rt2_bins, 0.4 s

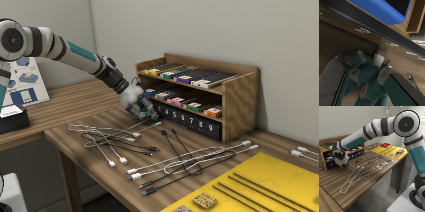R 658 203 16, 53 -30 -79, -36 -93 11, 13, tips 0 -12 144, -21 7 91, 9 14 151, 15 1 115, 10 -9 117. Base. Camera 159 -779 459, 45 82 -34, 86 -50 -7

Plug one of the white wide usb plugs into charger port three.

0 129 132 127 123 127 128 255 128 128 128 128 128 128 128 128 128 128 128 128 128 128 128 128 128 128
